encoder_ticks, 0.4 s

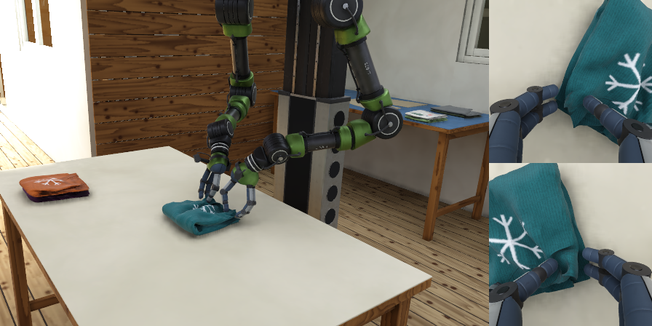R joints -35 -34 116 21 -34 127, 318 -65 42, 38 0 -93, -34 -93 -14, 32, tips 0 -25 145, 12 23 146, -12 24 147. L joints -32 -35 116 25 -33 122, 319 74 41, 38 0 -93, 35 -92 15, 31, tips 0 25 146, 12 -24 147, -12 -24 147. Torso joints 711. Base. Camera 1194 1069 609, -65 -70 -30, -74 67 3
1650,1664,3372,2286,1665,3490,32,0,-25,145,12,23,146,-12,24,147,1684,1655,3373,2330,1667,3437,31,0,25,146,12,-24,147,-12,-24,147,711,0,0,2048

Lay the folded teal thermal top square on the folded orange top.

1651,1662,3375,2288,1665,3488,35,0,-26,145,12,25,147,-12,26,147,1686,1653,3376,2332,1666,3435,34,0,26,146,12,-25,146,-12,-25,147,711,0,0,2048
